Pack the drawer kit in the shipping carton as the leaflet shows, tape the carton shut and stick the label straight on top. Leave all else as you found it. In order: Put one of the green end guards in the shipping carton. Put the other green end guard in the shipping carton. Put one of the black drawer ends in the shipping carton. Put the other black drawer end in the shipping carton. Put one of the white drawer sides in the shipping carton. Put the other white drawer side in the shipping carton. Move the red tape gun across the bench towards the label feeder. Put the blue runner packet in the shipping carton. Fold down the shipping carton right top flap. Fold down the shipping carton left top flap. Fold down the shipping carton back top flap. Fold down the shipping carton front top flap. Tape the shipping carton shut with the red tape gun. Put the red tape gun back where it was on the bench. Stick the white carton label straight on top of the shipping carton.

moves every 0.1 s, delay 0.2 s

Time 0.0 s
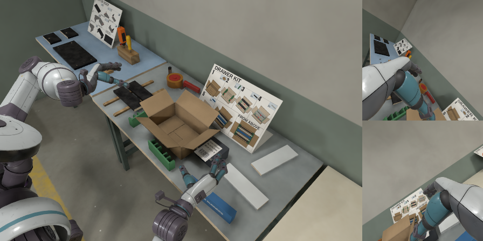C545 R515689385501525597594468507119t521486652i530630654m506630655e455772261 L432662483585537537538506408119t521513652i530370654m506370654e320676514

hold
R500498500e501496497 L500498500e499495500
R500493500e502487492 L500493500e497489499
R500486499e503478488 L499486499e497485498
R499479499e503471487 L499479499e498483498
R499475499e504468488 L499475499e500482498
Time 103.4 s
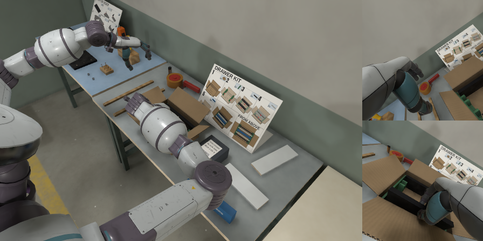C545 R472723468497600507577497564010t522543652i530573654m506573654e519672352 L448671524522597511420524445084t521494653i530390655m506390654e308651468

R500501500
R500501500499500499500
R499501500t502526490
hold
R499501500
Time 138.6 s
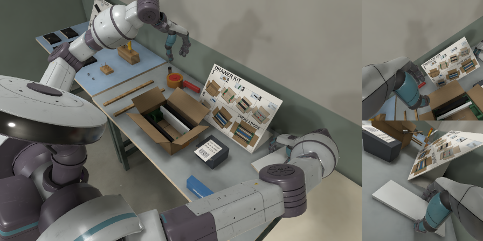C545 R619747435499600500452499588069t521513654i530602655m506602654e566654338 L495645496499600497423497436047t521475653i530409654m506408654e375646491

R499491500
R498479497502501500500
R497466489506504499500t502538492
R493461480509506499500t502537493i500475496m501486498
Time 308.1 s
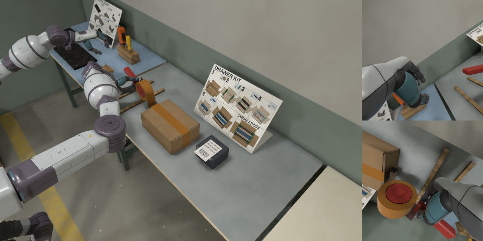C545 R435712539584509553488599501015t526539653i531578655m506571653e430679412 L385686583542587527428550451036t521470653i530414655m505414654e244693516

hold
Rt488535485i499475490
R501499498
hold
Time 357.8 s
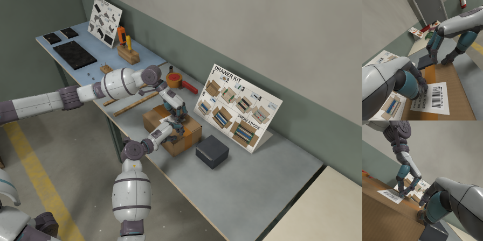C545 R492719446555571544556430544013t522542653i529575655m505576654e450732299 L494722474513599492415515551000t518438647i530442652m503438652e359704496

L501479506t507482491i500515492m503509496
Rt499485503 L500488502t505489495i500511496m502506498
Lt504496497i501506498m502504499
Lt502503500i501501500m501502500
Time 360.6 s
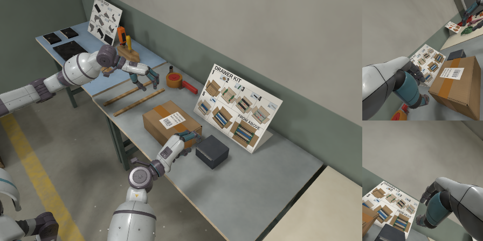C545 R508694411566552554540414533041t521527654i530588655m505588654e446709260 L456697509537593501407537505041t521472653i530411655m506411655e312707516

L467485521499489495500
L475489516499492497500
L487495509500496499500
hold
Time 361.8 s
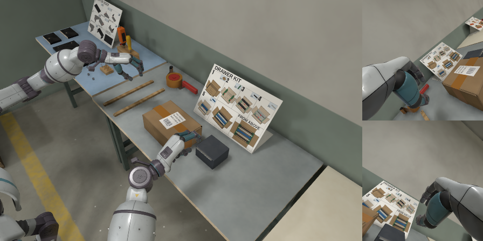C545 R508694411567552554540414533041t521527654i530588655m505588654e446709260 L439689521545589507412545487040t521472653i530411655m506411655e291707518

hold
hold
hold
hold
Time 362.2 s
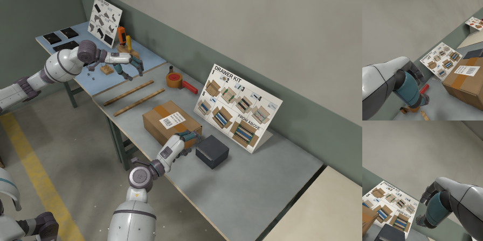C545 R508694411567552554540414533041t521527654i530588655m505588654e446709260 L439689521545589507412545487040t521472653i530411655m506411655e291707518

done
